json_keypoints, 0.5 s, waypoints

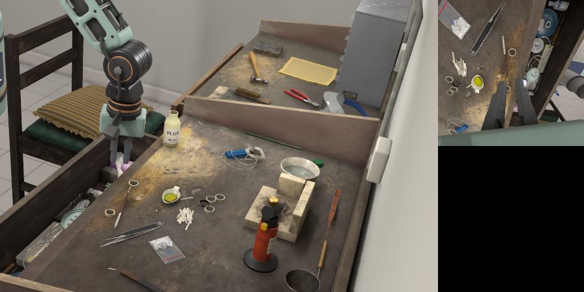R 633 -170 908, -2 -2 -100, -92 -38 2, 15. Camera 1096 -1083 1564, -23 84 -50, 93 34 14
{"arm": {"points": [635.1, -168.5, 1028.0, 649.0, -163.7, 907.6, 617.1, -176.9, 908.4]}}

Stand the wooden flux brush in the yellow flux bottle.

{"arm": {"points": [680.0, -290.3, 940.7, 679.6, -223.5, 839.5, 646.3, -232.7, 839.5]}}
